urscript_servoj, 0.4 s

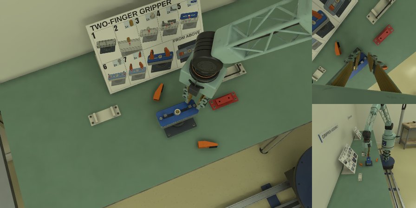R joints -19 45 96 0 39 -71, 816 268 102, 2 1 -100, -100 0 -2, 32. Torso joints 164. Base. Camera 680 740 1244, 20 -31 -93, -85 -52 -1
servoj([-0.3283, 0.7782, 1.6688, 0.0004, 0.6747, -1.2382])
rq_move(208)
set_torso([0.164])
set_base([0.000, 0.000, 0.0000])

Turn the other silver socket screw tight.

servoj([-0.3288, 0.7868, 1.6481, -0.0056, 0.6898, -1.2324])
set_base([0.000, 0.000, -0.0006])
